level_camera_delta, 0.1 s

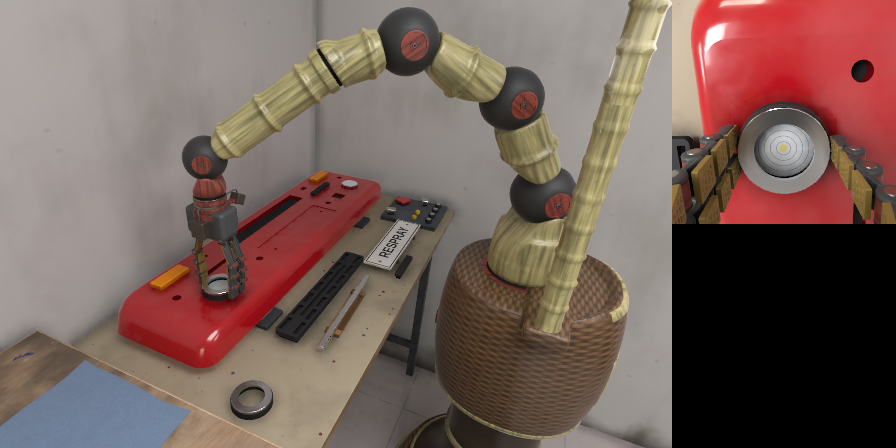R -231 549 782, 1 100 1, -90 0 43, 76. Base. Camera 1471, 2 46 89, 100 -3 0

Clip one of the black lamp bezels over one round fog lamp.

R500506500500500500491 B500500500
